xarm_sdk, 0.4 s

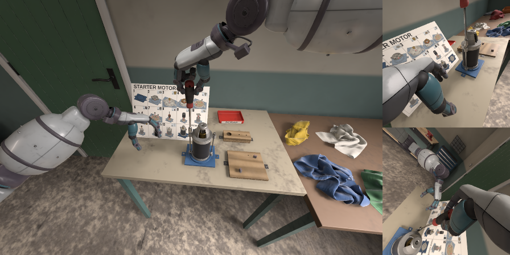R 643 52 374, 20 6 -98, 9 99 8, 11, tips 20 37 152, 25 82 154, 9 55 79. L 617 243 126, -18 -25 -95, -81 58 0, 84, tips 22 -6 153, 33 -110 155, 9 -110 154. Base. Camera 205 7 611, 73 7 -68, 9 -100 0
right.set_servo_cartesian([642.8, 51.8, 373.7, 175.2, 11.3, 174.1])
right.set_gripper_position(78)
right.move_thumb(19.8, 37.2, 152.2)
right.move_index(24.9, 81.8, 154.5)
right.move_middle(8.9, 55.3, 78.5)
left.set_servo_cartesian([617.4, 243.2, 126.3, 179.9, -17.9, -125.6])
left.set_gripper_position(600)
left.move_thumb(21.6, -5.9, 153.3)
left.move_index(33.5, -110.2, 154.7)
left.move_middle(8.8, -110.4, 154.3)
base.move(0.0, 0.0, 0.0)

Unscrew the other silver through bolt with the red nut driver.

right.set_servo_cartesian([642.8, 52.4, 365.8, 175.5, 10.5, 208.8])
right.set_gripper_position(2)
right.move_thumb(26.8, 77.2, 135.2)
right.move_index(31.1, 40.0, 135.1)
right.move_middle(8.8, 55.3, 79.0)
left.set_servo_cartesian([618.2, 243.9, 126.0, 179.9, -18.0, -125.6])
left.set_gripper_position(604)
left.move_thumb(21.7, -5.5, 153.3)
left.move_index(33.7, -110.0, 154.6)
left.move_middle(8.8, -110.7, 154.4)
base.move(0.1, 0.0, 0.0)
